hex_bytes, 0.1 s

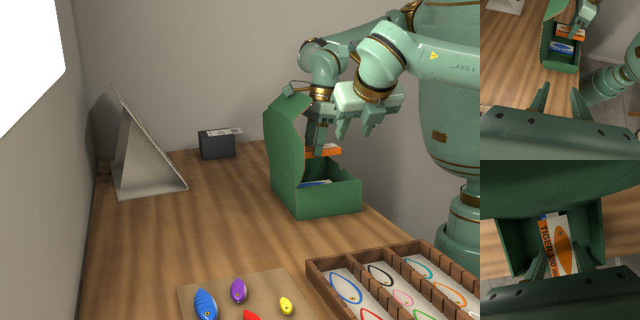R 156 341 1214, -21 98 -4, -24 -1 97, 48. L 195 232 927, -12 75 65, 98 0 18, 40. Base. Camera 466, -2 28 96, 100 7 0

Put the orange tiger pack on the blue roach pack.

8007E18007FD7FC815AD37FC7FF7FE800800800A3C800800800
